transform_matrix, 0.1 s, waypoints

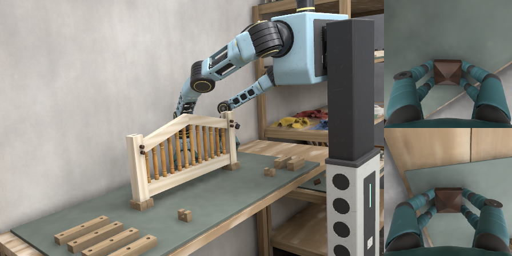R 562 -134 28, 0 0 -100, -100 9 0, 43, tips 19 -29 130, 19 31 131, -19 31 131, -19 -29 131. L 555 167 27, 0 0 -100, 69 72 0, 43, tips 18 29 130, 19 -31 131, -19 -31 131, -19 29 131. Base. Camera -586 1235 485, 70 -69 -18, -71 -70 -8
right matrix: -0.091 -0.996 -0.003 0.562 -0.996 0.091 0.001 -0.134 0.000 0.003 -1.000 0.028; gripper: 0.043; thumb: 0.019 -0.029 0.130; index: 0.019 0.031 0.131; middle: -0.019 0.031 0.131; ring: -0.019 -0.029 0.131
left matrix: -0.721 0.693 -0.002 0.555 0.693 0.721 0.000 0.167 0.001 -0.002 -1.000 0.027; gripper: 0.043; thumb: 0.018 0.029 0.130; index: 0.019 -0.031 0.131; middle: -0.019 -0.031 0.131; ring: -0.019 0.029 0.131
base: 0.000 0.000 0.000

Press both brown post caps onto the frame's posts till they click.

right matrix: -0.087 -0.996 0.002 0.561 -0.996 0.087 0.001 -0.134 -0.002 -0.002 -1.000 0.067; gripper: 0.029; thumb: 0.019 -0.004 0.122; index: 0.019 -0.007 0.115; middle: -0.019 -0.007 0.115; ring: -0.019 0.008 0.115
left matrix: -0.721 0.693 -0.002 0.555 0.693 0.721 0.000 0.170 0.002 -0.001 -1.000 0.080; gripper: 0.029; thumb: 0.018 0.004 0.122; index: 0.019 0.008 0.114; middle: -0.019 0.008 0.115; ring: -0.019 -0.009 0.115
